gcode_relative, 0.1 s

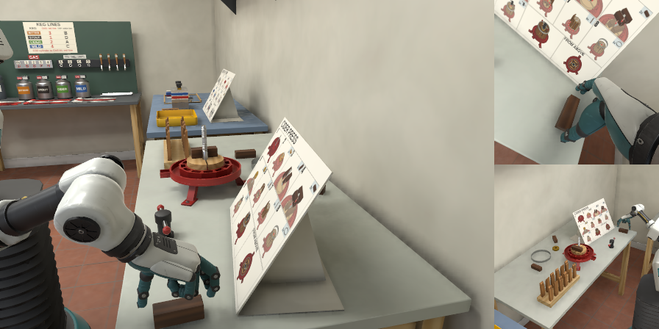R 499 -678 53, 1 14 -99, 100 -9 0, 96, tips 15 -9 123, 24 103 125, 7 103 125, -10 41 66, -22 39 60. Base. Camera 421 -1177 454, 36 87 -33, 92 -38 0

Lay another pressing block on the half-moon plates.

G4 P0
